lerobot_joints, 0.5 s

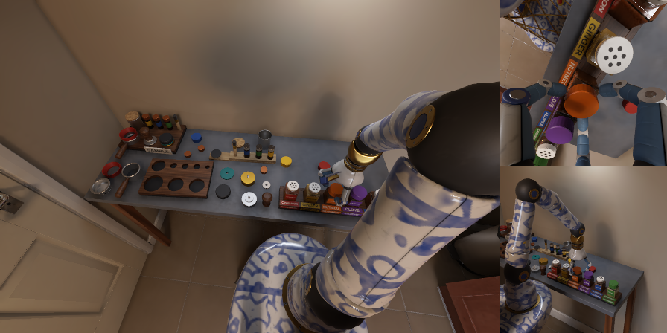R joints 12 11 -5 129 3 40 -19, 378 -91 912, -1 2 -100, 100 0 -1, 54, tips 0 -36 136, 30 16 136, -30 16 135. Torso joints 504. Base. Camera 12 159 1519, 58 7 -81, 11 -99 0
{"j1.pos": 12.4, "j2.pos": 10.8, "j3.pos": -4.6, "j4.pos": 129.4, "j5.pos": 2.6, "j6.pos": 40.4, "j7.pos": -18.7, "grip.pos": 38, "thumb_x.pos": 0.0, "thumb_y.pos": -36.4, "thumb_z.pos": 136.4, "index_x.pos": 30.0, "index_y.pos": 15.8, "index_z.pos": 135.5, "middle_x.pos": -30.2, "middle_y.pos": 15.9, "middle_z.pos": 135.5, "t1.pos": 504.3, "forward.pos": 0.0, "left.pos": 0.0, "turn_left.pos": 0.0}

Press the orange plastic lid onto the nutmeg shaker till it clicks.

{"j1.pos": 11.5, "j2.pos": 7.2, "j3.pos": -4.7, "j4.pos": 129.2, "j5.pos": 1.0, "j6.pos": 43.4, "j7.pos": -16.7, "grip.pos": 36, "thumb_x.pos": 0.0, "thumb_y.pos": -31.9, "thumb_z.pos": 134.2, "index_x.pos": 28.4, "index_y.pos": 16.3, "index_z.pos": 134.6, "middle_x.pos": -28.1, "middle_y.pos": 16.2, "middle_z.pos": 134.6, "t1.pos": 504.3, "forward.pos": 0.0, "left.pos": 0.0, "turn_left.pos": 0.0}
